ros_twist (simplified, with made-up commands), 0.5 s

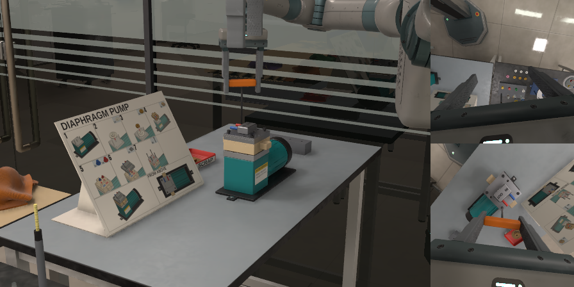R 537 -286 288, 1 0 -100, 93 37 1, 79. L 377 460 533, 0 0 -100, 0 100 0, 128. Base. Camera 198 1347 640, 24 -93 -30, -97 -25 0

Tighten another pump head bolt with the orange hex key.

right_twist: {linear: {x: 0.001, y: 0.001, z: 0.000}, angular: {x: -0.01, y: 0.00, z: 2.06}}
right_gripper: {position: 0.069}
left_twist: {linear: {x: 0.000, y: 0.000, z: 0.000}, angular: {x: 0.00, y: 0.00, z: 0.00}}
left_gripper: {position: 0.128}
cmd_vel: {linear: {x: 0.000, y: 0.000}, angular: {z: 0.000}}
